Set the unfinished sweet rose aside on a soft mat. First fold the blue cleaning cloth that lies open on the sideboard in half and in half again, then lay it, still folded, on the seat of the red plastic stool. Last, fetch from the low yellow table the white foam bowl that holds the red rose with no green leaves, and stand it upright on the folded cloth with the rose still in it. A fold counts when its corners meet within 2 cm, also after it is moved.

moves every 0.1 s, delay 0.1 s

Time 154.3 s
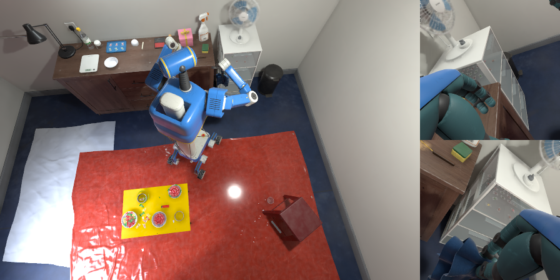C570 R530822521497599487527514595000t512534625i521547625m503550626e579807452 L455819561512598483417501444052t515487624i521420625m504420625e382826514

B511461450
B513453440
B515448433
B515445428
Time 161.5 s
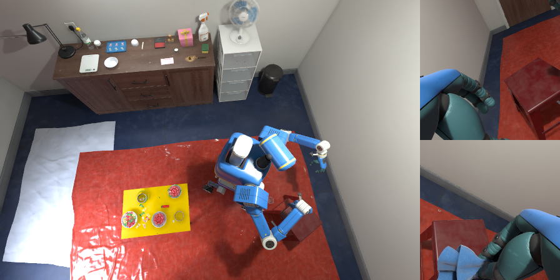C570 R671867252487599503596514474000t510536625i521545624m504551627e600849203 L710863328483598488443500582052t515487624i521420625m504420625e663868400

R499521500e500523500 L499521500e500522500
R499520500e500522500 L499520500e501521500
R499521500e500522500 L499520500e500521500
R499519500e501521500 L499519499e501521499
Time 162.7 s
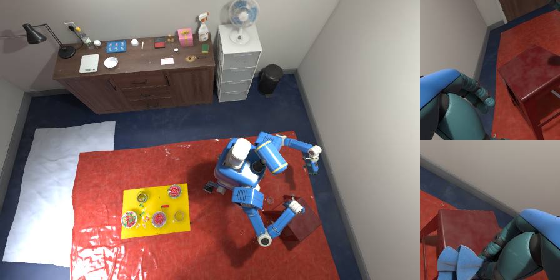C570 R671894252487599503596514474000t510536625i521545624m504551627e600877203 L710891328483598488443500582052t515487624i521420625m504420625e663895400

R499520500e500522500 L499521500e500522500
R499519500e501521500 L499518500e501521499
R499516500e502520500 L499515500e503520499
R500512500e503517500 L499512500e504517499
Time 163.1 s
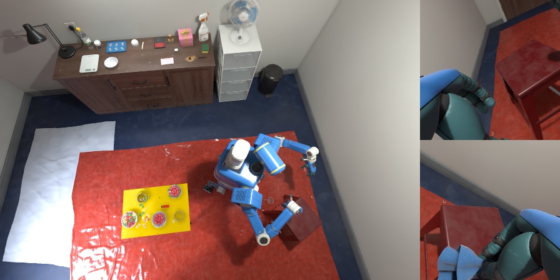C570 R671903252486599503596514474000t510536625i521545624m504551627e600886203 L710899328483598488443500582052t515487624i521420625m504420625e663904400

R500508500e502512500 L499509500e503512499
R499504500 L499505500
R499501500 L499501500
hold
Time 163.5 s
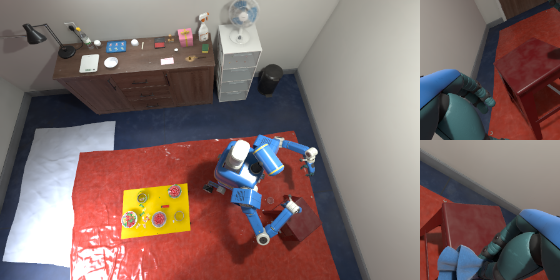C570 R671906252487599503596514474000t510536625i521545624m504551627e601891203 L710903328483598488443500582052t515487624i521420625m504420625e664910400

hold
hold
hold
hold
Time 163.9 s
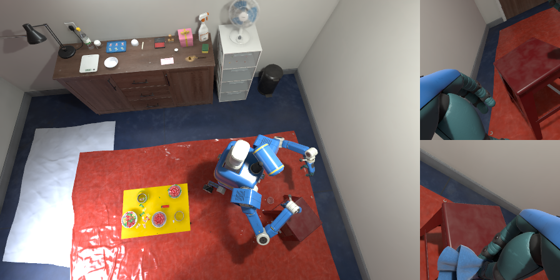C570 R671907252487599503596514474000t510536625i521545624m504551627e601891203 L710903328483598488443500582052t515487624i521420625m504420625e664909400

hold
hold
R504505506499508499500e508498502
R510511513499515498500e517495506
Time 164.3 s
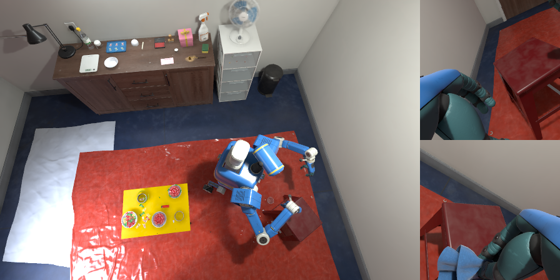C570 R672907252487599504595514473000t510536625i521545624m504551627e601891203 L710903328483598488443500582052t515487624i521420625m504420625e664909400

R513514516499518498500e522494509
R513514516499519498500e524494510
R512514515498519498500e525494512
R512515516498518498500e525494514
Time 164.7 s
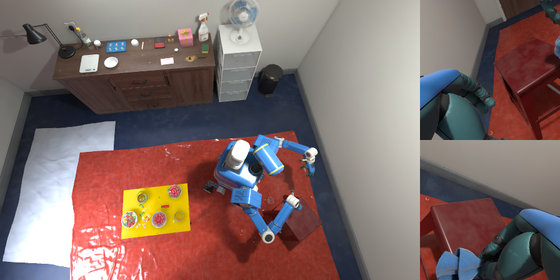C570 R677913259490599505585511449000t509536624i521545624m504552627e609888206 L710903328483598488443500582052t515487624i521420625m504420625e664910400

R512514516499518498500e524495516
R512515515499519498500e524496518
R512516514499519498500e523496518
R511518512499518498500e520496518
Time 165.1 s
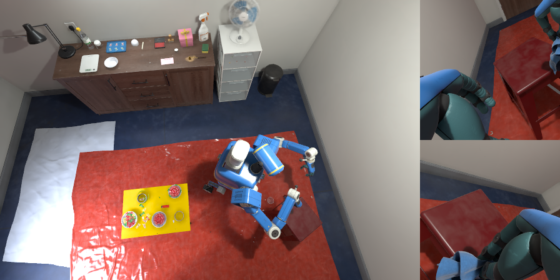C570 R683920265494600505569507428000t508536624i521544623m504552627e620886213 L710903328483598488443500582052t515487624i521420625m504420625e664910400

R508522509499513498500e515494512
R506527506499508499500i497480488e511491506
R505532501500504499500e506494502
R505534496e499502500
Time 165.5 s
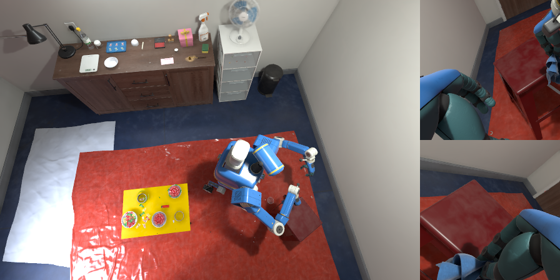C570 R686930269497600504556505417000t508537624i521544623m504552627e626884218 L710903328483598488443500582052t515487624i521420625m504420625e664910400

R506532490503500501500e493508498
R509529484505500503500
R513523477508500505500
R517519473510500506500
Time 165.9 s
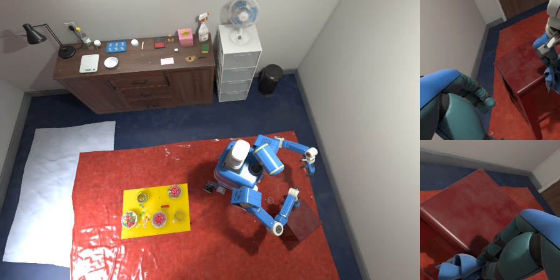C570 R690944264494599508555511417000t508537624i521544623m504552627e625885218 L710903328483598488443500582052t515487624i521420625m504420625e664909400

R519514469511500506500
R519511468510500505500
R519508469506500503500
R518506471
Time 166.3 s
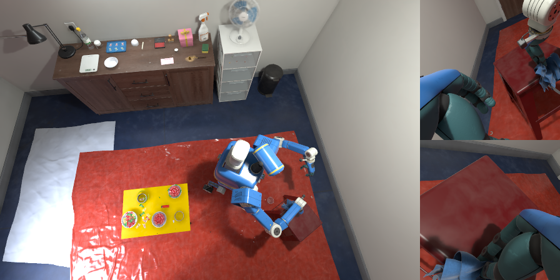C570 R699951251485596523553528420000t508537624i521543623m504552627e622886215 L710903328483598488443500582052t515487624i521420625m504420625e664910400

R519503471
R519502471
R518501471
R518501471
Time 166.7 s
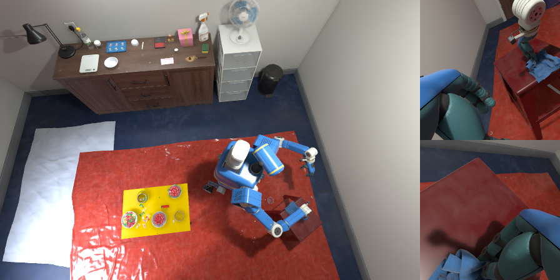C570 R706952240484596523553528420000t508537624i521543623m504552627e623885216 L710903328483598488443500582052t515487624i521420625m504420625e664910400

R518502471
R518502470
R518501471
R517501473
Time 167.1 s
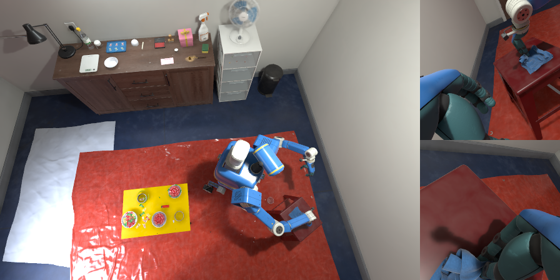C570 R714954228484596523553528420000t508537624i521543623m504552627e626883218 L710903328483598488443500582052t515487624i521420625m504420625e664910400

R510501482
hold
R500498499
hold
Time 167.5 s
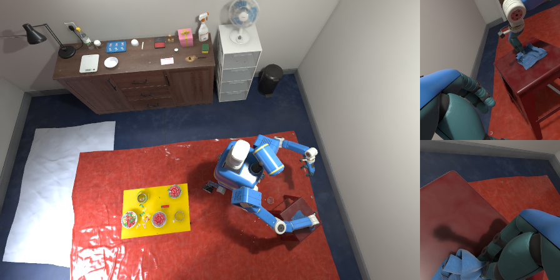C570 R718954222485596523553528420000t508537624i521543623m504552627e630882222 L710903328483598488443500582052t515487624i521420625m504420625e664910400

hold
R500498500t512539481
R501496498t510529488i498490495m500491494
R502493497t508501499i501515503m499512499
R501491496t507478500i501532503m500529500
R501485496t507469501i500535502m501530499
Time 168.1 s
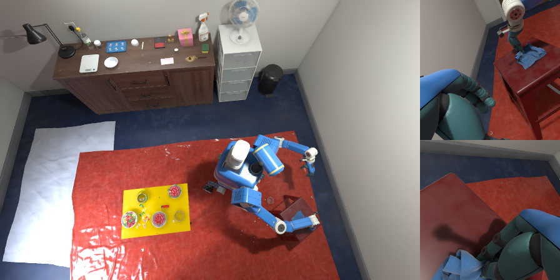C570 R719953221485596523553527420000t509539624i522546624m503555626e630882222 L710903328483598488443500582052t515487624i521420625m504420625e664910400

R500479497i499528499
R495475500499500499500t501488500m500508499
R488475504497502499500i499505499
R477477510494504497500e483494477
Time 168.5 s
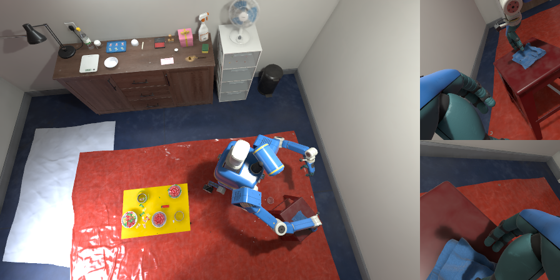C570 R718946220485596522553527420059t515509625i522583625m504585626e629879219 L710903328483598488443500582052t515487624i521420625m504420625e664910400

R469479515492506495500
R463481517490507495500
R461482519490508495500
R460482520490508495500
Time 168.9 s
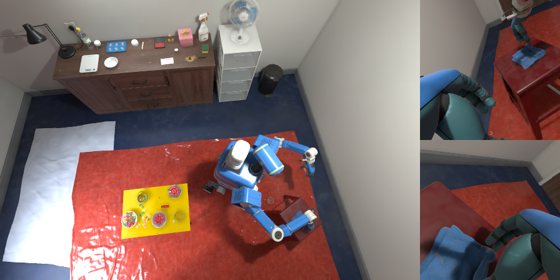C570 R707937225493599512548514414061t516509625i521584625m504585626e621877209 L710903328483598488443500582052t515487624i521420625m504420625e664910400

R463483518491507495500
R476489511494504497500
R490495504
hold
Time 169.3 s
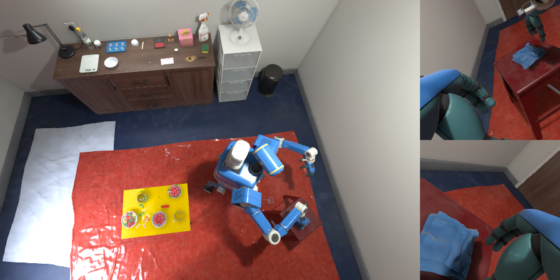C570 R694931231501600500541500409061t516509625i521584625m504585626e615878205 L710903328483598488443500582052t515487624i521420625m504420625e664910400

R500500500500500501500
R500499500
hold
R500500501500496501500e500495498
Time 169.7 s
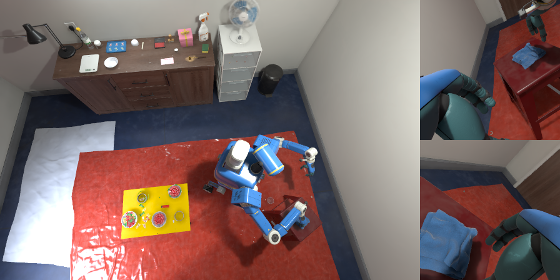C570 R693931231500600500540500409061t516509625i521584625m504585626e615878205 L710903328483598488443500582052t515487624i521420625m504420625e664910400

R501501501500489502500
R503502502500483504500
R503503502500481504500
R503503502501481504500
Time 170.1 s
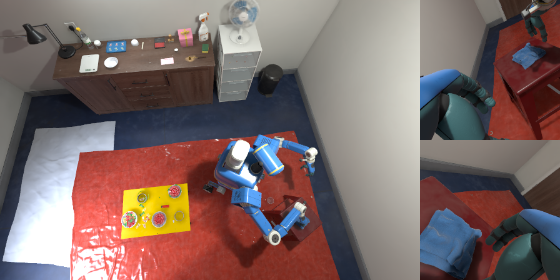C570 R694932232497600499553501415061t516509625i521584625m504585626e615876204 L710903328483598488443500582052t515487624i521420625m504420625e664910400

R503504502501481504500
R503504502500482504500
R503503502500482504500
R502503502501482504500
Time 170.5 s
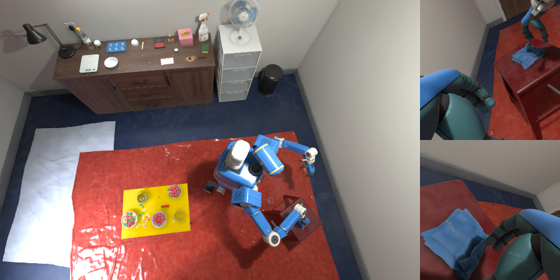C570 R696935233490599498575506435061t516509625i521584625m504585626e613874202 L710903328483598488443500582052t515487624i521420625m504420625e664910400

R502503502501481504500
R503503502500481504500e499493497
R503503502500481504500
R503503502500482504500
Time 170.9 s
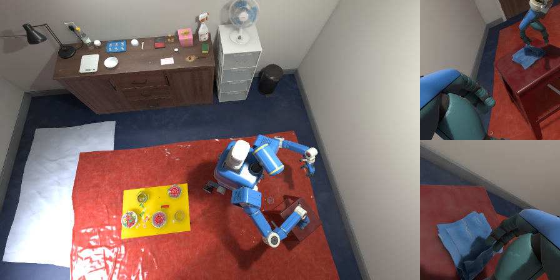C570 R697936234485599495588511454061t516509625i521584625m504585626e612873201 L710903328483598488443500582052t515487624i521420625m504420625e664910400

R503503502501482504500
R503503502501481504500
R503503503501481504500
R502503503500482504500
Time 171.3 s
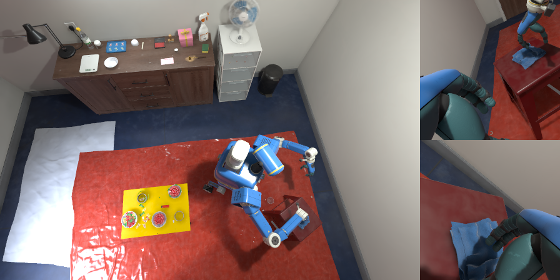C570 R698938234481598491596517480061t516509625i521584625m504585626e613871200 L710903328483598488443500582052t515487624i521420625m504420625e664910400

R502503503500481504500
R503504502500481504500
R503504502500482504500
R502503503500482504500
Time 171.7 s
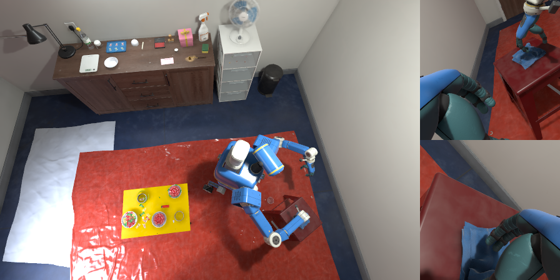C570 R699940235478597486597523506061t516509625i521584625m504585626e614870201 L710903328483598488443500582052t515487624i521420625m504420625e664910400

R502503503501481504500
R502504502501482504500e510498506
R502506502500484504500
R501509501500488503500
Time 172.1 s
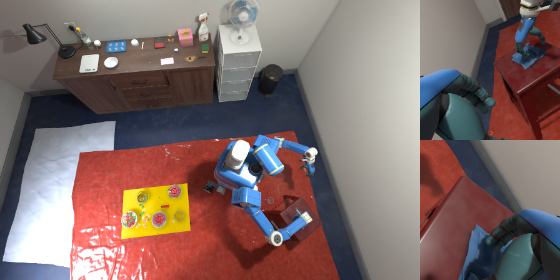C570 R700942236477595480590529532061t516509625i521584625m504585626e617870203 L710903328483598488443500582052t515487624i521420625m504420625e664910400

R500513501500494501500
R499516500
R499517500
R499513500
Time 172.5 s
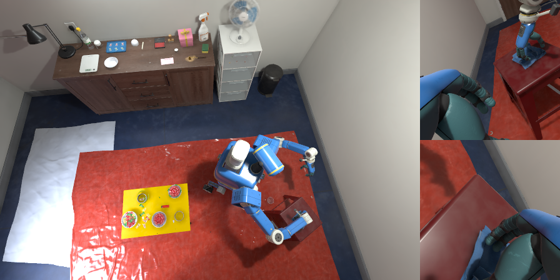C570 R701948237477595477586531541061t516509625i521584625m504585626e619872205 L710903328483598488443500582052t515487624i521420625m504420625e664910400

R499506500
hold
hold
R500500500
R500501500
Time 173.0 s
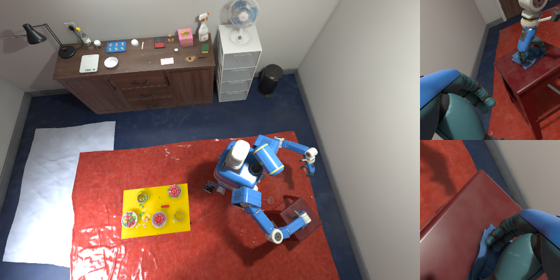C570 R701951237477595477586531541061t516509625i521584625m504585626e619874206 L710903328483598488443500582052t515487624i521420625m504420625e664910400

R500500501
R501499501
R503499502
R504499502
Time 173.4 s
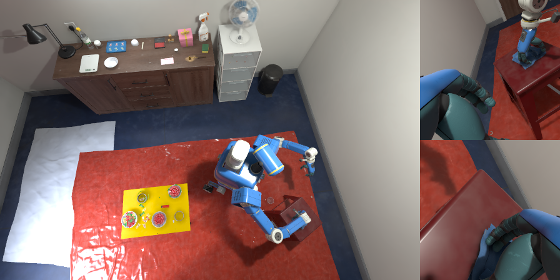C570 R701952237477595477586531541061t516509625i521584625m504585626e619875206 L710903328483598488443500582052t515487624i521420625m504420625e664910400

R504498503
R503498503
R502498502
hold
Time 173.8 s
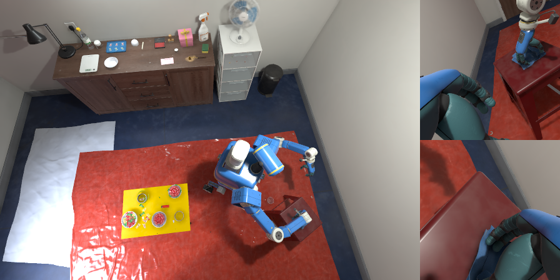C570 R703952238477595478586531541061t516509625i521584625m504585626e621875208 L710903328483598488443500582052t515487624i521420625m504420625e664910400

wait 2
R500499500
R501498501
R502498502
R503498503
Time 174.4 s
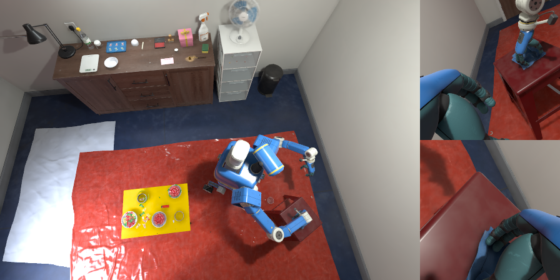C570 R703952238477595477586531541061t516509625i521584625m504585626e621875208 L710903328483598488443500582052t515487624i521420625m504420625e664910400

R504499503
R504499503
hold
hold
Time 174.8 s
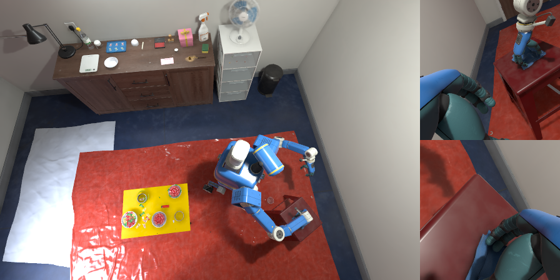C570 R705952240477595477586531541061t516509625i521584625m504585626e623875210 L710903328483598488443500582052t515487624i521420625m504420625e664910400

R499498500
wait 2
R498497499
R497496498
R494497498
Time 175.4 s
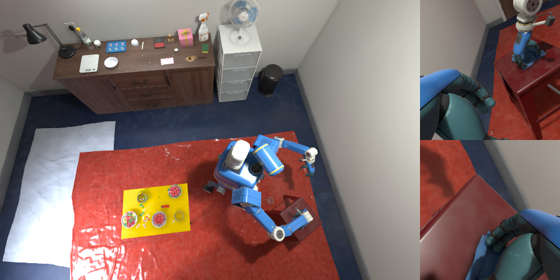C570 R705952240477595477586531541061t516509625i521584625m504585626e623875210 L710903328483598488443500582052t515487624i521420625m504420625e664910400

R492499498
R494501498
R498502499
R500501500
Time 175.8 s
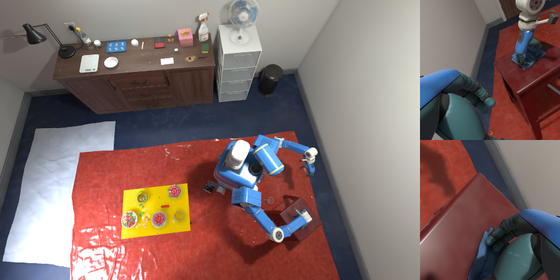C570 R703952239477595477586531541061t516509625i521584625m504585626e621875208 L710903328483598488443500582052t515487624i521420625m504420625e664910400

R501499500
R503498500
R504498500
R504499500
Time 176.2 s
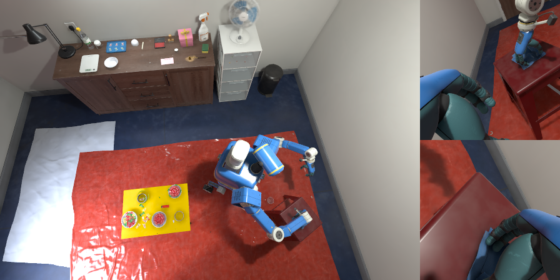C570 R704952239477595477586531541061t516509625i521584625m504585626e621875209 L710903328483598488443500582052t515487624i521420625m504420625e664910400

R504499499
R504499499
R504498500
R503498500
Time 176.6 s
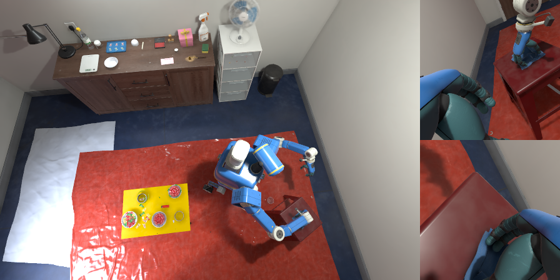C570 R706952238477595478586531541061t516509625i521584625m504585626e623876210 L710903328483598488443500582052t515487624i521420625m504420625e664910400

hold
R499499500
hold
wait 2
R499491500
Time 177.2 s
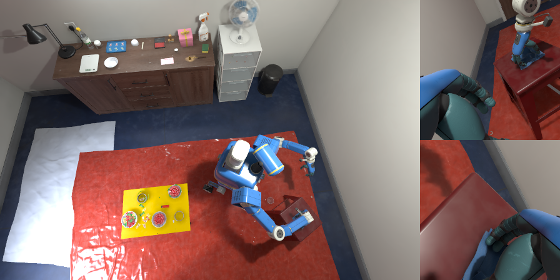C570 R706952238477595477586531541061t516509625i521584625m504585626e623876211 L710903328483598488443500582052t515487624i521420625m504420625e664910400

R498484499
R497478497
R495477496500501500500
R495480495501506499500e494488491
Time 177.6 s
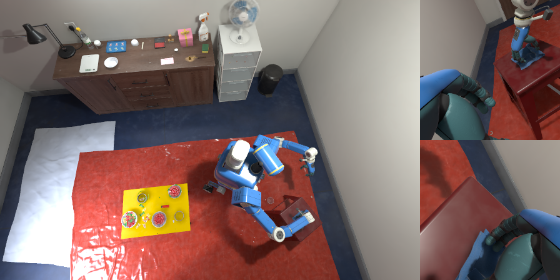C570 R706945238477595478586531541061t516509625i521584625m504585626e622872208 L710903328483598488443500582052t515487624i521420625m504420625e664910400

R495486494502511497500e492490490
R496491494502515496500e490496491
R497494493502517495500e490500492
R497496493502517495500
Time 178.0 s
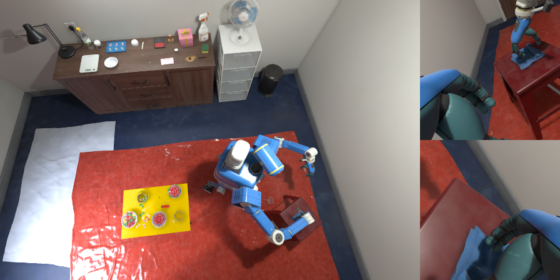C570 R704941236478596484593526527061t516509625i521584625m504585626e619870205 L710903328483598488443500582052t515487624i521420625m504420625e664910400

R497496494502516495500
R497495494502517495500
R497495494503517495500
R497495493503517496500
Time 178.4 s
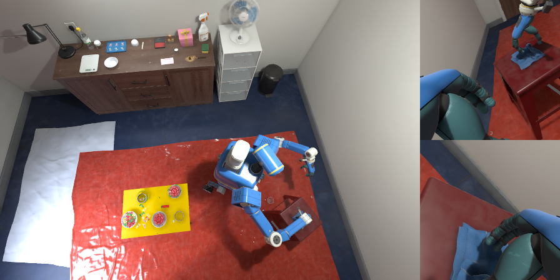C570 R704940233482598491598519504061t516509625i521584625m504585626e615870202 L710903328483598488443500582052t515487624i521420625m504420625e664910400

R496495493502516496500
R497495494502516495500
R497496494502517495500
R497496493502517495500
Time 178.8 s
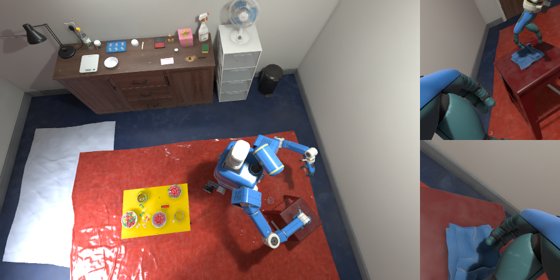C570 R703938231487599499597513481061t516509625i521584625m504585626e611871200 L710903328483598488443500582052t515487624i521420625m504420625e664910400

R497496494502515496500
R497497496501510497500
hold
hold
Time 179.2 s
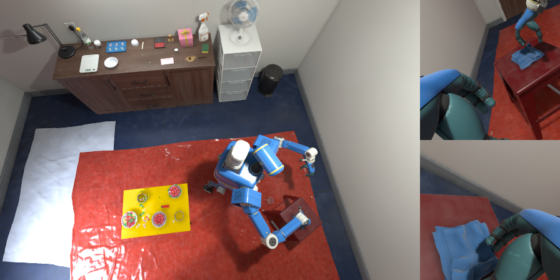C570 R702938229492600503593508464061t516509625i521584625m504585626e609873199 L710903328483598488443500582052t515487624i521420625m504420625e664910400

hold
R510503505498507500500t500498500i500503501m500502500e515502510
R521508510497514499500e528506520
R527510513496517499500i500502500e534511528
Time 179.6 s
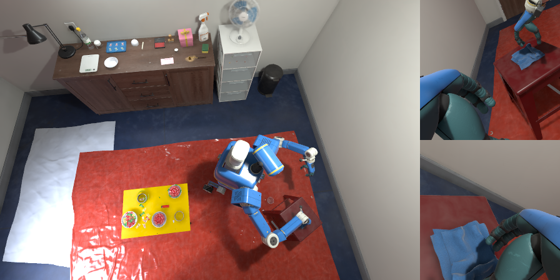C570 R705939230493600502590508458063t515508625i521586626m504586626e611873200 L710903328483598488443500582052t515487624i521420625m504420625e664910400

R527511512496518498500e533513531
R526509512495518498500
R525510511495518498500
R524510510496517498500
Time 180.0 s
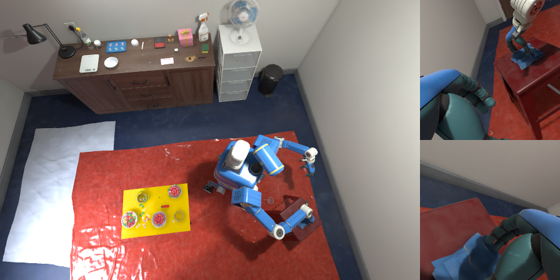C570 R716944235494600498576503435065t515507625i521587625m504587626e624878213 L710903328483598488443500582052t515487624i521420625m504420625e664910400

R521511509496516498500
R514512507497511499500
R507513504
R503514501
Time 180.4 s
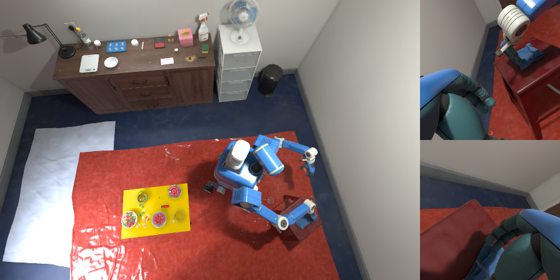C570 R724949238495600494562499422065t515507625i521587625m504587626e634881228 L710903328483598488443500582052t515487624i521420625m504420625e664910400

R500513500
R499508499
hold
hold
